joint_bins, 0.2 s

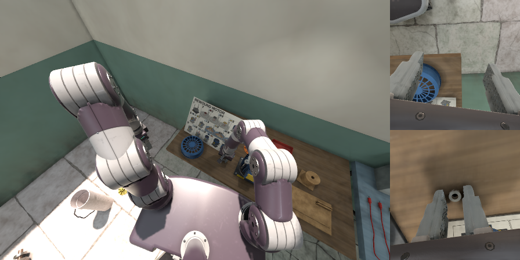R joints -17 57 41 72 0 11 33, 418 -82 20, 0 0 -100, 28 96 0, 24. L joints 42 6 25 122 1 26 -71, 270 379 297, 0 0 -100, 47 88 0, 80. Torso joints 849. Base. Camera 12 21 914, 55 16 -82, 27 -96 0

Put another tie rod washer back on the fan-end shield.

128 129 128 127 128 127 128 64 128 128 128 128 128 128 128 217 128 128 128 128
